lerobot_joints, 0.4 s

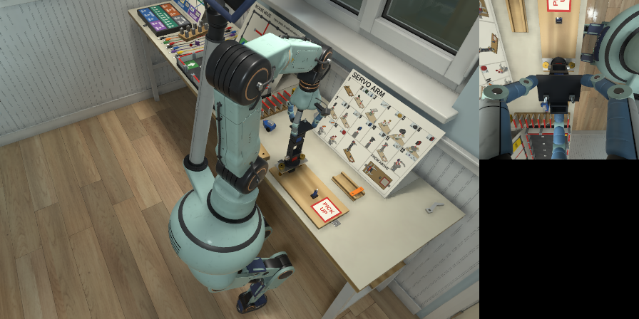R joints -24 -25 129 -6 66 -131, 217 86 1001, -1 -1 -100, -92 39 0, 72, tips 0 -45 146, 40 22 146, -36 21 146. Torso joints 145. Base. Camera -317 -556 1734, 29 59 -75, 91 -42 2
{"j1.pos": -24.1, "j2.pos": -25.3, "j3.pos": 129.5, "j4.pos": -5.6, "j5.pos": 66.2, "j6.pos": -130.8, "grip.pos": 51, "thumb_x.pos": 0.0, "thumb_y.pos": -45.1, "thumb_z.pos": 146.5, "index_x.pos": 40.3, "index_y.pos": 22.3, "index_z.pos": 146.4, "middle_x.pos": -35.6, "middle_y.pos": 20.8, "middle_z.pos": 146.2, "t1.pos": 145.5, "forward.pos": 0.0, "left.pos": 0.0, "turn_left.pos": 0.0}

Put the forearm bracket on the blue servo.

{"j1.pos": -24.2, "j2.pos": -25.5, "j3.pos": 129.1, "j4.pos": -5.6, "j5.pos": 66.8, "j6.pos": -130.8, "grip.pos": 40, "thumb_x.pos": 0.0, "thumb_y.pos": -33.5, "thumb_z.pos": 144.6, "index_x.pos": 27.9, "index_y.pos": 9.7, "index_z.pos": 143.5, "middle_x.pos": -30.7, "middle_y.pos": 15.9, "middle_z.pos": 145.3, "t1.pos": 145.3, "forward.pos": 0.1, "left.pos": 0.0, "turn_left.pos": 0.0}
